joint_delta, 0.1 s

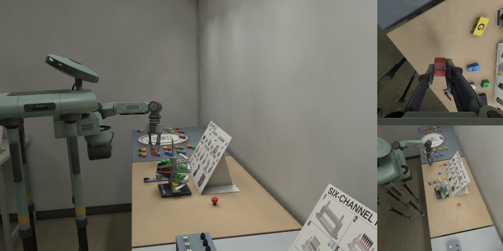R joints -90 111 75 120 53 93 -88, 548 125 957, -12 -17 -98, 81 -58 0, 23. Torso joints 614. Base. Camera 38 -1697 1478, 36 91 -20, 93 -38 -2

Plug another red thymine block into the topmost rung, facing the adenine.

R587507466492473521472477 B500500500
